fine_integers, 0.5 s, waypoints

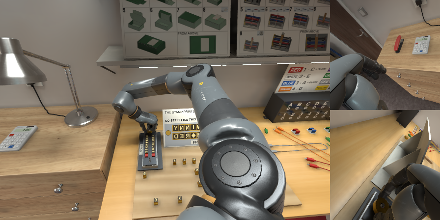R 513 -447 937, 1 0 -100, -68 -74 0, 11, tips 17 27 123, 25 64 125, 6 44 64, -14 43 57. L 568 208 1303, 0 0 -100, -100 0 0, 96, tips 17 13 122, 29 -106 123, 6 -107 125, -18 -107 121. Base. Head -51 38. Camera 104 -67 1493, 50 -62 -61, -78 -63 0
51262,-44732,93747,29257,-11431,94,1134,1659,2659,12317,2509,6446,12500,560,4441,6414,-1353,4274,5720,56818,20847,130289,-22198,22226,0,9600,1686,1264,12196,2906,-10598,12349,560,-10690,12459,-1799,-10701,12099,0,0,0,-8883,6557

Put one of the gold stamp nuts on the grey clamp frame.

51727,-44354,93547,18867,-25192,88,0,1938,4093,11905,2409,4952,11989,560,4541,6314,-1353,4274,5620,56900,20841,130262,-22203,22230,13,9600,1684,1262,12196,2906,-10596,12349,560,-10688,12460,-1799,-10703,12098,20,0,5,-8856,6556
